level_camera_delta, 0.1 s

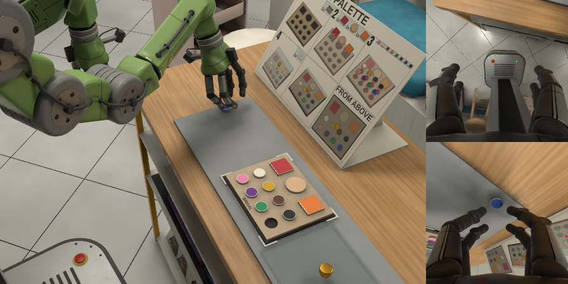R 35 751 949, 31 94 -15, 43 0 90, 34, tips 18 -25 146, 18 25 147, -18 25 146, -18 -25 147. L -283 693 905, 0 100 0, 55 0 -84, 126, tips 18 74 147, 18 -74 147, -18 -74 147, -18 74 147. Base. Camera 803, -1 69 72, 100 2 0

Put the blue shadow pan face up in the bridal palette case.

R500507499500500500501t500500500i500500500m500500500r500500500 L500500500 B500500500
